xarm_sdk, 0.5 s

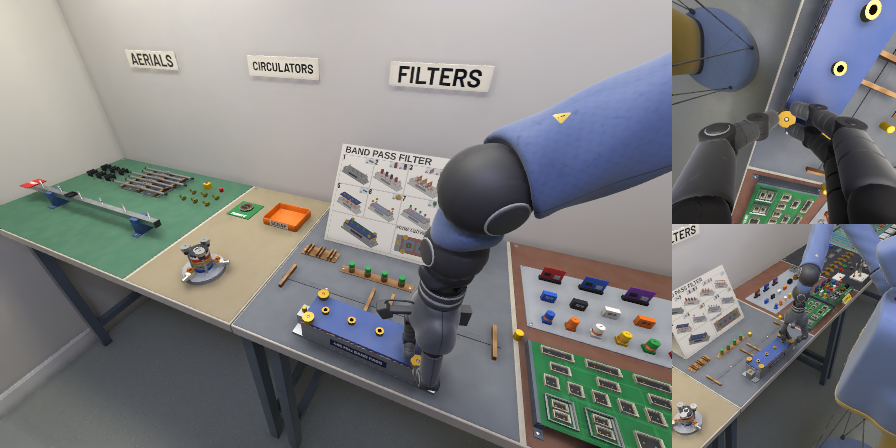R 462 -17 83, 4 1 -100, 98 21 4, 11, tips 0 -17 175, 15 17 177, -15 15 176. Camera 139 25 577, 78 27 -57, 32 -95 0
arm.set_servo_cartesian([462.1, -17.2, 83.0, 177.6, -0.2, 102.2])
arm.set_gripper_position(60)
arm.move_thumb(0.0, -17.3, 175.2)
arm.move_index(15.2, 16.7, 177.0)
arm.move_middle(-15.2, 15.2, 176.2)

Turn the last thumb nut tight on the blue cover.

arm.set_servo_cartesian([461.7, -15.6, 82.9, 177.8, -0.4, 78.2])
arm.set_gripper_position(0)
arm.move_thumb(0.0, 4.4, 165.1)
arm.move_index(15.2, 1.6, 171.1)
arm.move_middle(-15.2, -2.0, 168.6)
